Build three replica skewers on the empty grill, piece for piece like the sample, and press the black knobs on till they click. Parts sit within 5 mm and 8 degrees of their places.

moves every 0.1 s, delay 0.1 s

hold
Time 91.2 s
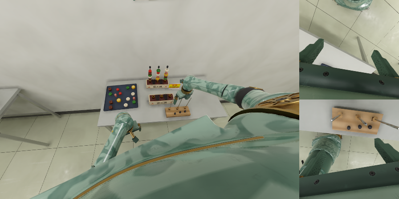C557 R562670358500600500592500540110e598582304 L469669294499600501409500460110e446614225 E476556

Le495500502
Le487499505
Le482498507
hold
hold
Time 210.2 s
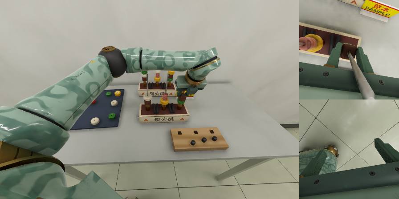C542 R626674231500600500586500450110e613580171 L542581348500591541600499503033e470533330 E530542

hold
L499502500500500500521
hold
hold
hold
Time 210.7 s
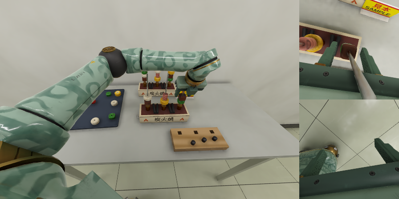C542 R626674231500600500586500450110e613580170 L542582348499591540600500503054e470533330 E530542

L499498498
L500494493
L500490486
L501489475
L500491468
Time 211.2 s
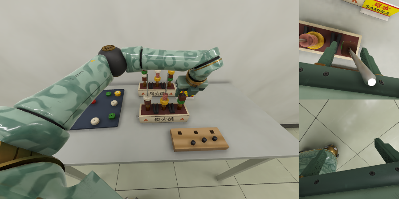C542 R626674231500600500586500450110e613580170 L542580345499591541600500503054e470532330 E530542

L495494473500501501500
L488497482500502501500
L472499488500505500500
L458501489499507500500
L449502492499509500500
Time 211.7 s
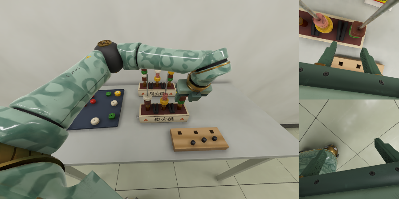C542 R626674231500600500586500450110e613580170 L536577334500591541600500499054e466529331 E530542

L446502495500511500500
L445503499500512500500
L445504503499513500500
L446506508499513501500
L446507512499514501500
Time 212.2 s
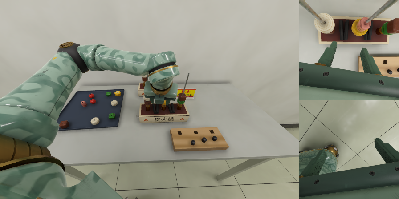C542 R626674231500600500586500450110e613580170 L509579332509591540598499479054e436531333 E530542

L449507516499514500500
L450507519500515500500
L452508524500515500500
L455509528500515500500
L458509531500515500500
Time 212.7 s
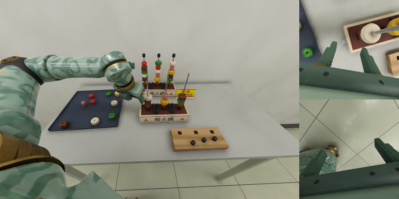C542 R626674231500600500586500450110e614580170 L483583341519591536589500454054e400538320 E530542

L460510534500515500500
L462511536500515500500
L463511538500515500500
L465511540500515500500
L466511540501514500500
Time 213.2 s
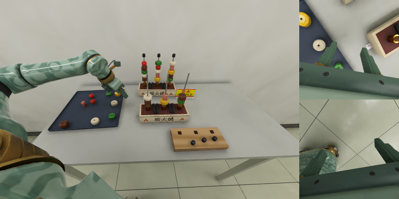C542 R626674231500600500586500450110e614580170 L462589360528592529573500432054e385541306 E530542

L466512541501514500500
L467512540501514500500
L466513539501513500500
L465513537501512500500
L463512535500511500500e515500516
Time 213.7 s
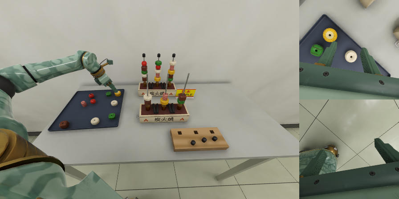C542 R626674231500600500586500450110e613580170 L444595381534591522554500416054e387543308 E530542

L463512531500509500500e517500516
L470508523501507500500e515501515
L480506513501505500500
L490502506
hold
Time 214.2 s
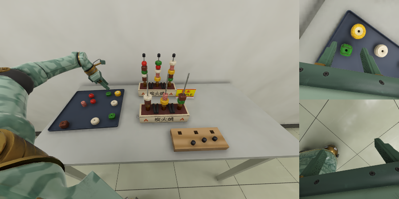C542 R626674231500600500586500450110e614580170 L427601395538591516540500409054e394543315 E530542

L500500500
hold
hold
L501505498500501500500
L502512497500503500500
L502523497500505500500
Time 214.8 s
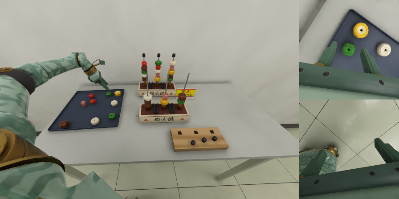C542 R626674231500600500586500450110e613580170 L427602396538591516540500408054e394544316 E530542

L501530498500506501500
L500527499500504500500
L500518499
L500509499
hold
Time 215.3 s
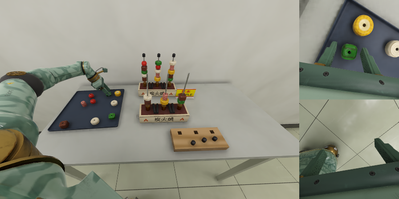C542 R626674231500600500586500450110e614580170 L427614395539591513533500406054e397548317 E530542

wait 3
L500499500
hold
hold
L500499500500500500478
hold
hold
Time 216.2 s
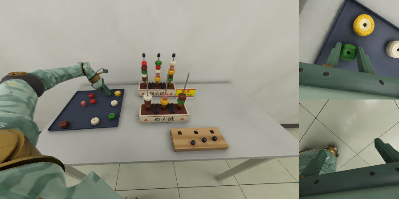C542 R626674231500600500586500450110e614580170 L427615395539591513533500406035e397548318 E530542

hold
L500495500500500500495
L500486500
L502475497500498500500
L507463493500495500500
L514458487500491500500
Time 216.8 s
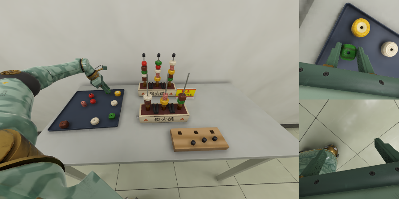C542 R626674231500600500586500450110e613580170 L428608394538591514535500406035e396546316 E530542

L521457480500487500500
L527461475499485500500
L530463472499483500500
L532466471499482500500
L533468470500481500500
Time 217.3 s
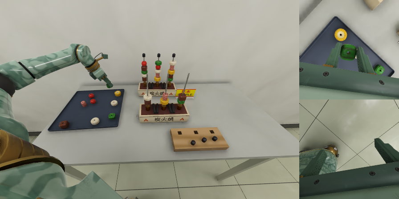C542 R626674231500600500586500450110e614580170 L441587383533591524558500419035e386541308 E530542

L532470470499481500500
L532471470499481500500
L532473471499482500500
L532474472500481501500
L532474471499481501500e517487518
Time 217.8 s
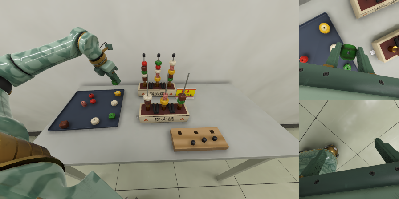C542 R626674231500600500586500450110e614580170 L457571367523591534582500443035e386539307 E530542

L533473471499481500500e522484521
L533473470500481500500e527480523
L534474470500481500500
L537472470500482500500
L538472471499483500500
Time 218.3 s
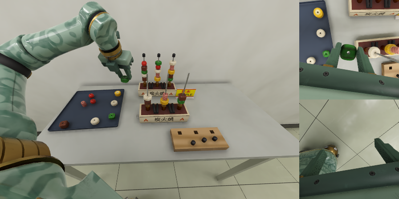C542 R626674231500600500586500450110e613580170 L475557352510591540597500475035e399530318 E530542

L540473473499484501500
L542475477500485501500
L538480483500488500500
L529488492500493499500
L517494498500497499500
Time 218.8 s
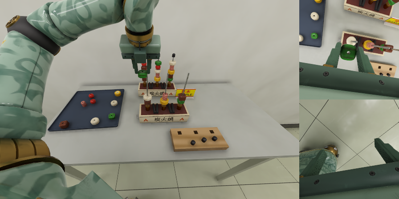C542 R626674231500600500586500450110e613580171 L495545340499591541600501501035e424515327 E530542

L507498500500499500500
hold
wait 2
L499500500
hold
L498501500
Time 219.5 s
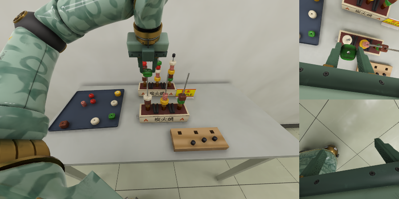C542 R626674231500600500586500450110e613580170 L498544340499591541600500503035e430513327 E530542

hold
hold
L500499499
hold
L500499501
L499500508
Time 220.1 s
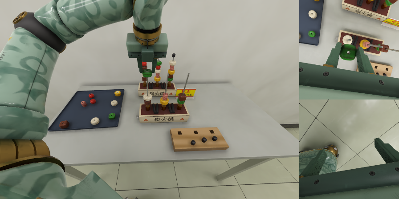C542 R626674231500600500586500450110e613580170 L498545340499591541600500503035e429514327 E530542

L499500514
L499501516
L500502514
L500502509
L500503504
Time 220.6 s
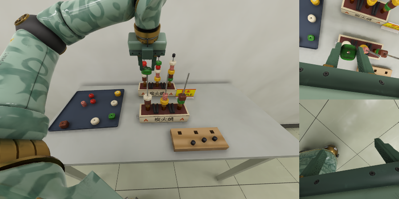C542 R626674231500600500586500450110e613580170 L498545347498591540600501503035e429515328 E530542

L499506500
L499509499
L500513499
L500516500
L499522500
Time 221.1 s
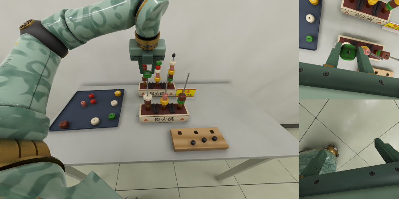C542 R626674231500600500586500450110e613580170 L498550347499591541600500503035e428517329 E530542

L499529499
L499537499
L499540499
L499536500
L500529499
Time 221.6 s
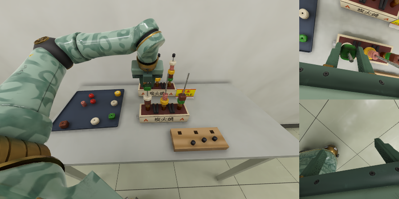C542 R626674231500600500586500450110e613580170 L498568347499591541600500503035e427527331 E530542

L500520499
L500513499
L499506500
hold
L499502500
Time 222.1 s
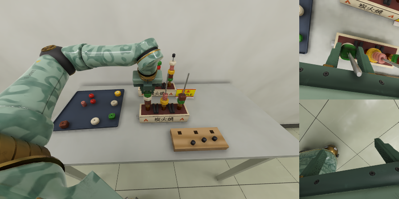C542 R626674231500600500586500450110e613580171 L498575347499591541600500502035e426533332 E530542

hold
L499502500500499501525
hold
hold
hold
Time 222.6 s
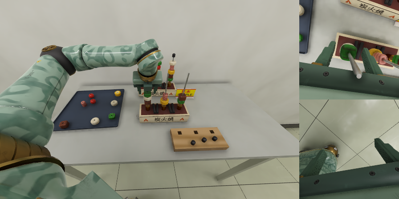C542 R626674231500600500586500450110e613580170 L498576347499591541600500503060e427533332 E530542

L500498498
L500496491
L500493483
L501491474
L500492469
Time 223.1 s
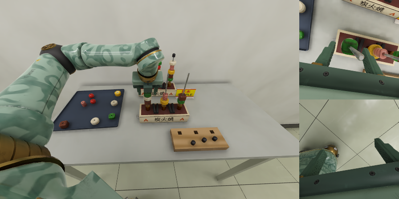C542 R626674231500600500586500450110e613580170 L498574342498591541600500503060e427532332 E530542

L496496476500501500500
L488503487500502500500
L474511498499505500500
L461518504499507500500
L455521512499509500500
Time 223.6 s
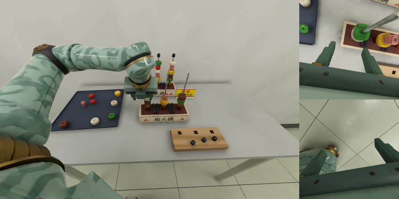C542 R626674231500600500586500450110e613580170 L491576335501591541600500498060e422532330 E530542

L455522518500511500500
L458521525500512500500
L459521530500513500500
L462519533500513500500
L463519536500513500500
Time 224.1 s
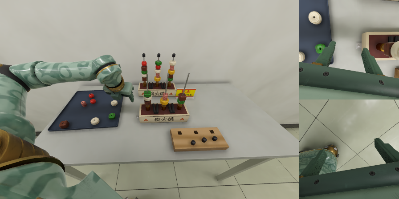C542 R626674231500600500586500450110e614580170 L468588347509591539597500477060e394541315 E530542

L465519538500512499500
L466519538500511499500
L465518535501510500500
L466518531501509500500
L472515523500507500500
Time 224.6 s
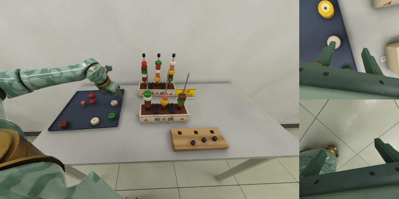C542 R626674231500600500586500450110e613580170 L450598367517591537590500457060e383543303 E530542

L480511515500504500500
L490505507
hold
hold
hold
hold
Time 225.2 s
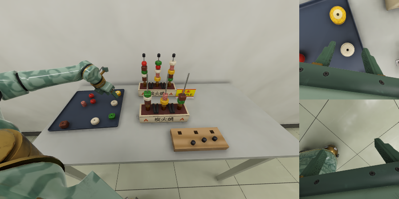C542 R626674231500600500586500450110e613580170 L443602372519591536588500453060e381543301 E530542

hold
L502499499
hold
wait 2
L499505500
L499512499
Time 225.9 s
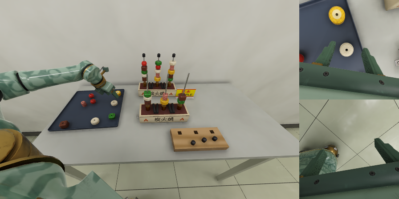C542 R626674231500600500586500450110e614580170 L443601372519591536588500453060e382543302 E530542

L499522499
L499528500
L499525500
L499517499
L500508499
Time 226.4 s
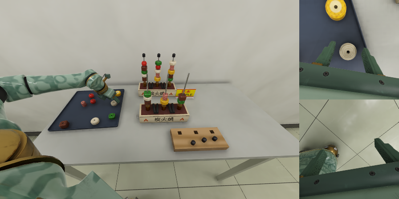C542 R626674231500600500586500450110e614580170 L443612372519592536588500453060e383544303 E530542

hold
hold
hold
L500499499500500500477
hold
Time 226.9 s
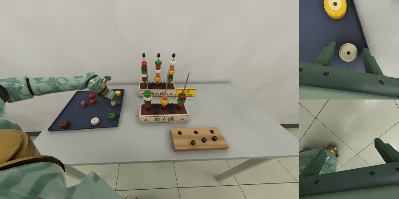C542 R626674231500600500586500450110e614580170 L443615372519591536588500453058e383545303 E530542

hold
hold
L499495500
L500486500500500500496
L503474497
L508463493500498500500
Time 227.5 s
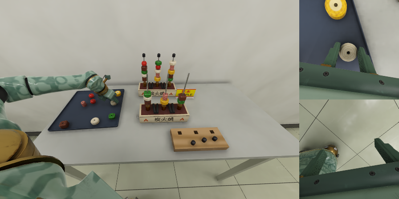C542 R626674231500600500586500450110e614580170 L443612372519591536588500453041e383544303 E530542

L516458487500497500500
L525458480500496500500
L532462475500496500500
L535465472500495500500
L537468471499494500500e516495521
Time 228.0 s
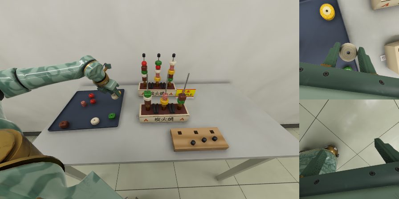C542 R626674231500600500586500450110e613580170 L453592364517591537591500457041e383542303 E530542

L539469471499494500500e522491525
L541470472500494500500
L541471473500494500500
L542471474500494500500
L543470476500494500500
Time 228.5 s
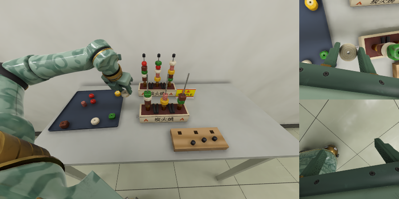C542 R626674231500600500586500450110e613581171 L473576349513591539595500468041e395538316 E530542

L544470479500494500500
L545469482500495500500e552473522
L546469486500495500500e555470516
L546468491500495500500
L546468498500495500500
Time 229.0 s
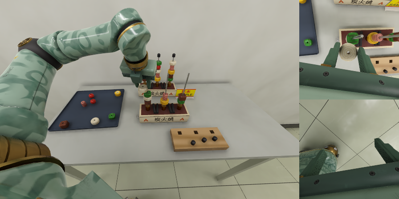C542 R626674231500600500586500450110e613580170 L496560338509591540598500478041e422526329 E530542

L546468504500496500500
L540473506500497499500
L529480505501498499500
L516489503501499499500
L506495502
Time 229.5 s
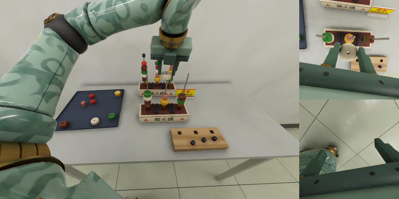C542 R626674231500600500586500450110e613581171 L518546339505592540599501485041e445514329 E530542

hold
hold
hold
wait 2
L498500500
hold
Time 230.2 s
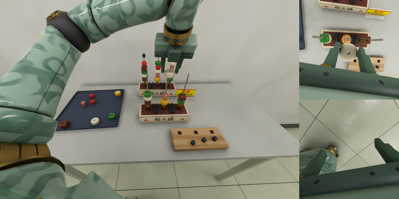C542 R626674231500600500586500450110e613581171 L520545340506591540599500485041e447513329 E530542

hold
hold
L501500508
L502500516
L502501519
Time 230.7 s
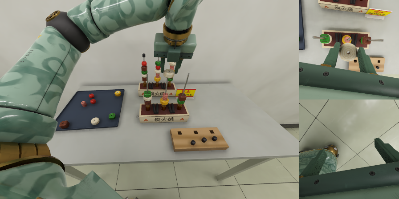C542 R626674231500600500586500450110e613581171 L519545341506591540599500485041e447513329 E530542

L502501516
L501502509
L500503503
L500506500
L500509500
